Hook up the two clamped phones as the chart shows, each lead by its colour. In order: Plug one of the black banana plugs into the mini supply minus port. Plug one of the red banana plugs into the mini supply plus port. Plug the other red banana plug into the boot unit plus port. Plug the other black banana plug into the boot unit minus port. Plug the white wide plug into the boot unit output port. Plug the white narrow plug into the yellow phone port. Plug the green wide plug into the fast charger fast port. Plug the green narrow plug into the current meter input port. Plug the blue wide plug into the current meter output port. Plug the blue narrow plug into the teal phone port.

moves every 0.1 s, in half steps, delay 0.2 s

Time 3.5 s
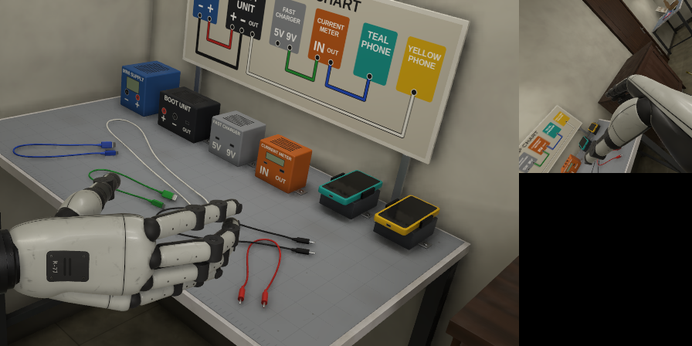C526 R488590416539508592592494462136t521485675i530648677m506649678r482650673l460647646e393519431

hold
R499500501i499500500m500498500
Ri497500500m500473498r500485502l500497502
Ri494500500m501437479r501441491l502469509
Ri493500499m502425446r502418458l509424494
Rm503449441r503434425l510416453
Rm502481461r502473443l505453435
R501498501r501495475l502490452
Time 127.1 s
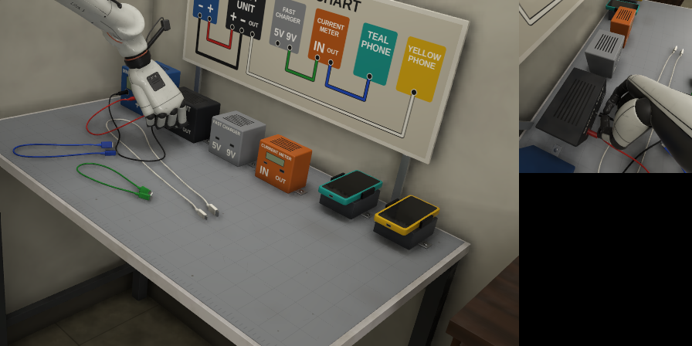C526 R461656639501583556571539442000t524554655i526579656m510564591r486561581l469559574e376549545

R507498507t503515493i503486492
R509494508t504516492i503485491
R510496510t505517491i504484490
R510496510
R509494511i500483490
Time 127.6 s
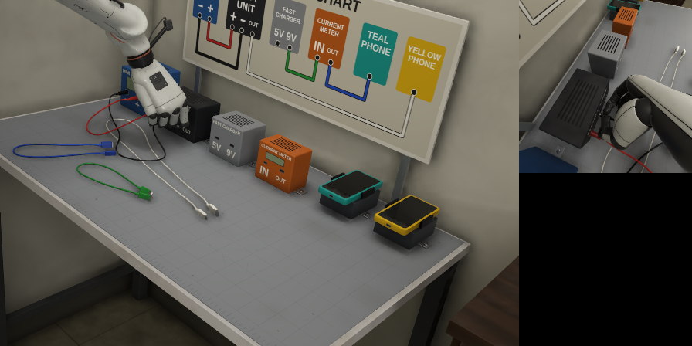C526 R462656641501583556571539442000t523554655i526579656m510564589r485561580l469560572e377551546

R514488520t501519490i495486491
hold
Ri504484490
hold
hold
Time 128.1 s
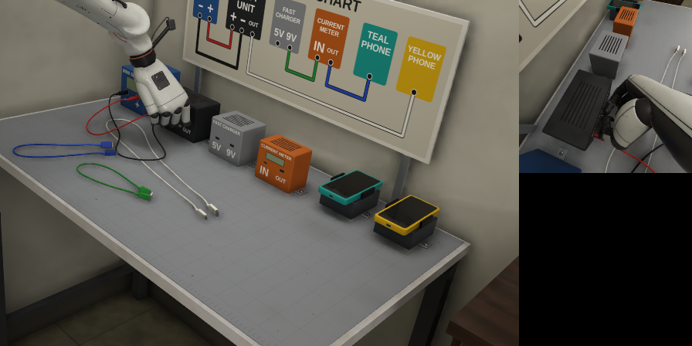C526 R463656642501583556571539441000t522554654i526579656m510564589r485561580l468560572e377552547

hold
Rt503509496i502491495
Rt499500500i500499500
Rt500499500i500501500
R503496503t501498500i500502500
Rt501497500i500503500
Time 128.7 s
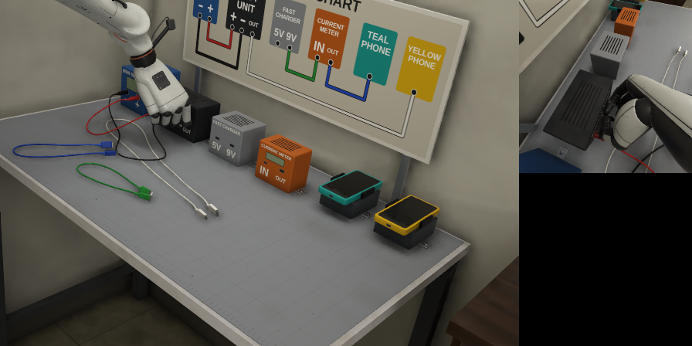C526 R464655642501583556571539442000t521554654i526579656m510564589r485561580l468560572e377552547

Rt500497500i499504500
Rt501496500i499506501m500499506r500500504l501497503
Rt502497500i499507501m500498510r500499506l500498504
Ri499507502m499498510r501495507l501498508
Ri499506502m499500507r500498507l501499505
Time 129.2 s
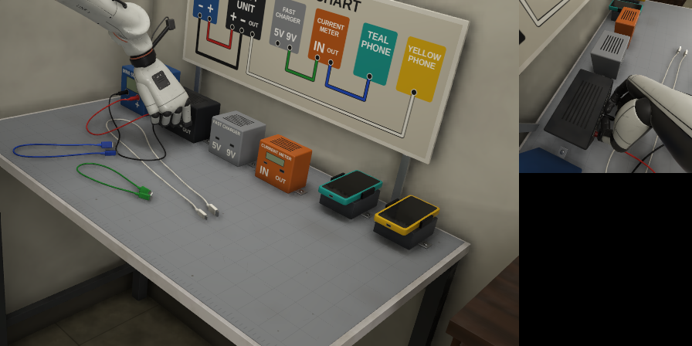C526 R463655643501583556571539442002t522549654i526582655m510563593r485560582l469558574e377552547

Rm500501506r500499507
Ri499504502m500500503l501500502
R500498497m500500503r500500503l501500502
R494498489i499503502l500500502
R487500482i500501502r500500501l500500502
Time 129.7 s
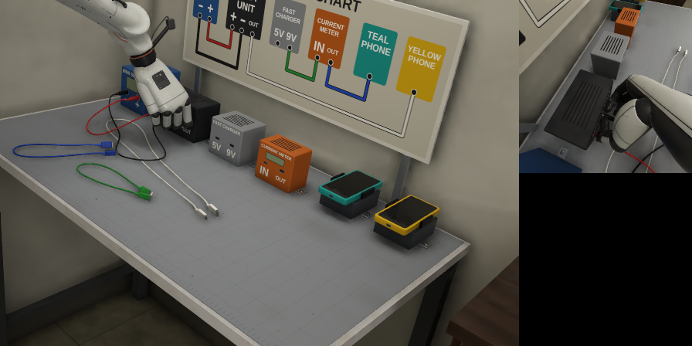C526 R464655643501583556571539442005t524548654i525588656m509561604r486557593l470556582e377552547

R482502479i500498500
R480500480i501497499l501499501
R482502482i500497499l501499501
R487502487t501500500i500498499
R493502493
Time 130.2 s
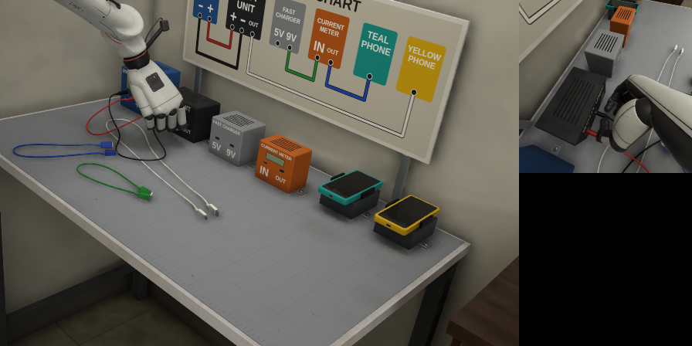C526 R460656638501583556572539442005t524548654i525587657m509561605r486557594l470555584e375547544

hold
R497500497
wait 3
Rt500504500i501495500
hold
Rt500504500i501495500
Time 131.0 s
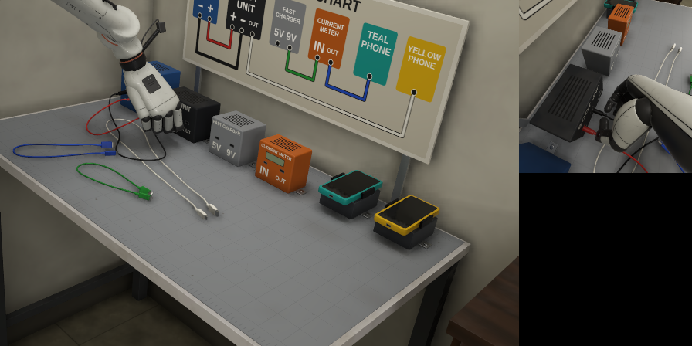C526 R458657637501583556572539442004t525548654i525586657m509561605r486557594l470555584e374547544

Rt500503500i500495500
Rt500503500i500495500
Rt499503500i500495500
Rt500504500i500499499
R499496499t501503499i501496498
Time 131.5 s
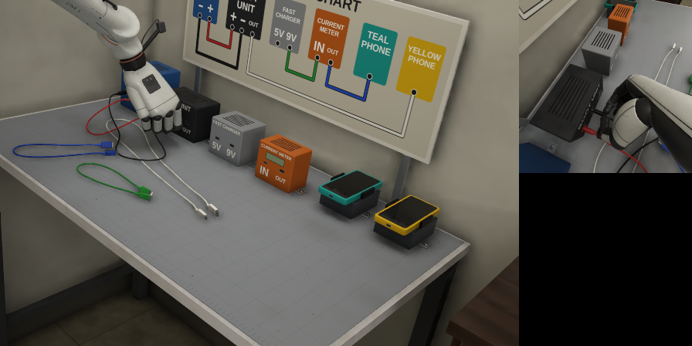C526 R459657637501583556572539442000t525553655i526578657m509561605r486557594l470555584e374547544

Rt501509495i502489494m500500496r500500496l500501497
Rt502515491i503483490l501501496
Rt503517491i504482489m500500495r500500496l501501496
Rm500500495r500500496l501501496
Rt501516492i499483490r500500496
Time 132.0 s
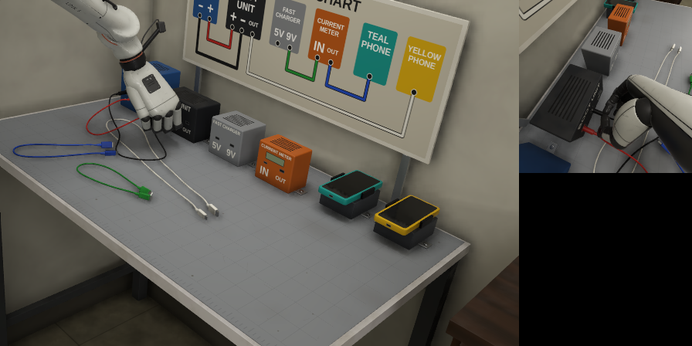C526 R458657637501583556571539441000t526556654i532577657m509561601r486557590l470556581e374547544

Rm500500496r500501496l500501497
R500498500m500500496r500501496l500501497
R503496503m500500496r500501496l500501497
R504496504m500500496r500501496l500501497
R506496508
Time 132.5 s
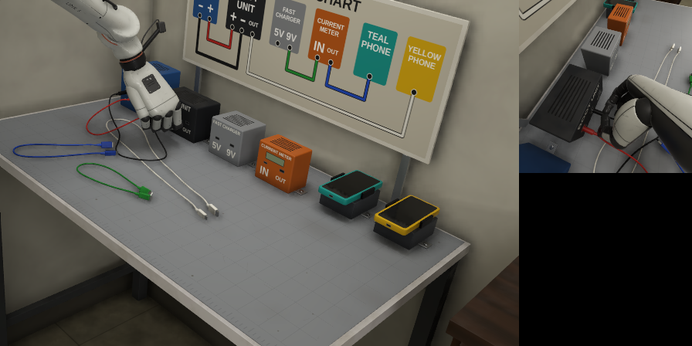C526 R458657637501583556571539442000t525556654i527576656m509562595r486558585l470558576e374547544

R507494510m500501497r499502498l500501498
R507494513
R509492514m500502499r499502499
R507494513
R507492513
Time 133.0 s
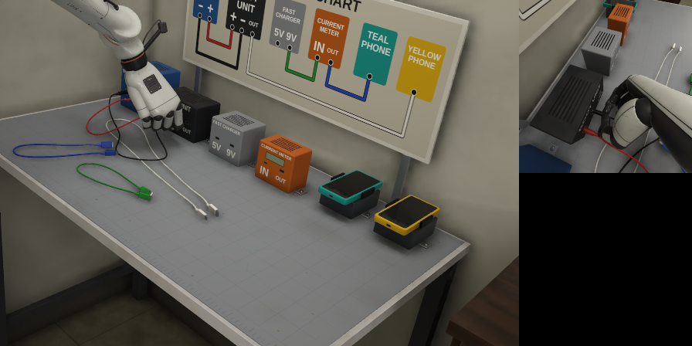C526 R459657638501583556571539441000t524556654i527576656m509563589r486560580l469560572e375548545

hold
hold
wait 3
R504492507
R501492504
R499494501
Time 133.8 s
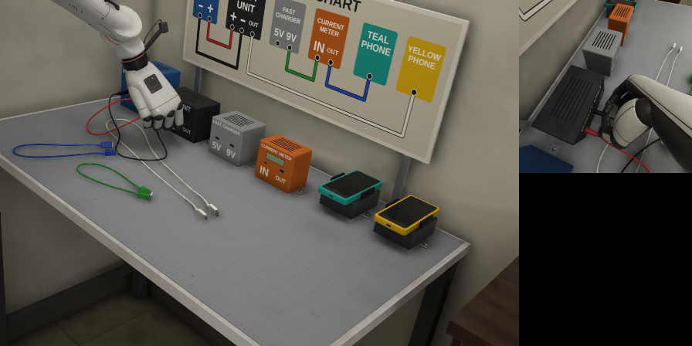C526 R460657638501583556571539441000t524556654i527576656m509564589r485561580l469560572e375548545

R496494499
R496494499
hold
hold
Rt502514492i502485491m500500501l501499501
